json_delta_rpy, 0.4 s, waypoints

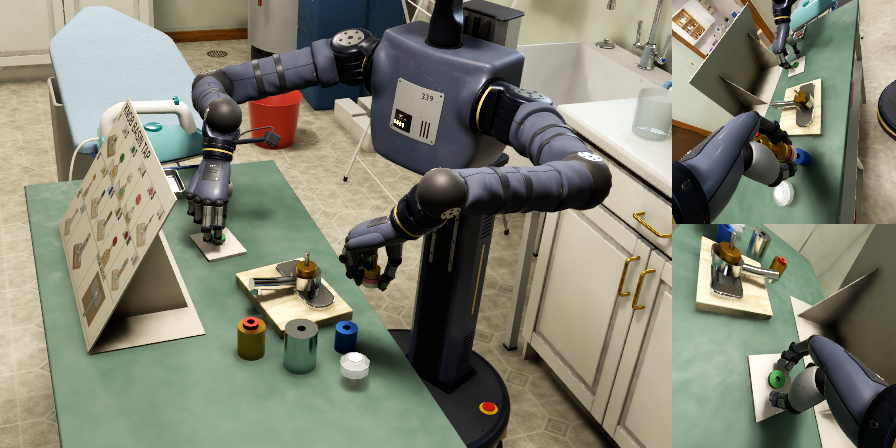R 572 -112 36, 0 0 -100, 82 57 0, 39, tips 15 19 124, 24 73 126, 6 73 125, -10 40 66, -22 39 60. L 597 294 137, 0 0 -100, -25 97 0, 22, tips 15 -27 125, 23 -64 125, 7 -64 125, -10 -43 56, -22 -42 51. Camera 1540 1027 919, -66 -57 -50, -68 73 6

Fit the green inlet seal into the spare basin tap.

{"right": {"position": {"x": 0.4, "y": 0.1, "z": -9.1}, "grip": 0.26, "thumb": {"thumb_x": 0.1, "thumb_y": 7.5, "thumb_z": 0.0}, "index": {"index_x": 0.0, "index_y": -9.5, "index_z": 0.1}, "middle": {"middle_x": 0.0, "middle_y": -8.1, "middle_z": 0.0}, "ring": {"ring_x": -0.1, "ring_y": 0.0, "ring_z": 0.1}, "little": {"little_x": 0.2, "little_y": 0.0, "little_z": 0.1}}, "left": {"position": {"x": -0.1, "y": 0.2, "z": 0.3}, "grip": 0.07, "thumb": {"thumb_x": 1.1, "thumb_y": -12.0, "thumb_z": -3.0}, "index": {"index_x": -0.7, "index_y": 5.9, "index_z": -1.9}, "middle": {"middle_x": -1.0, "middle_y": 5.7, "middle_z": -1.7}, "ring": {"ring_x": -0.2, "ring_y": 0.6, "ring_z": 0.2}, "little": {"little_x": 0.6, "little_y": 0.4, "little_z": 0.0}}}
